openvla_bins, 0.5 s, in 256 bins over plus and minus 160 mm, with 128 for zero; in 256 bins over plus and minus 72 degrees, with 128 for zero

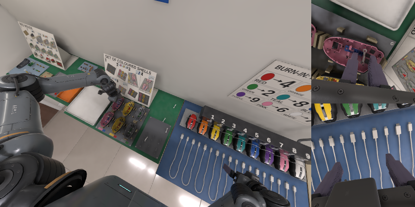R 423 362 549, 14 10 99, 91 38 -17, 94. L -294 -21 831, 0 41 91, 22 -89 40, 24. Base. Head 25 66. Camera 796, 0 -41 -91

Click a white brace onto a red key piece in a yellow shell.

128 128 128 128 128 128 255 180 139 107 127 119 109 66 128 128 128 128 128
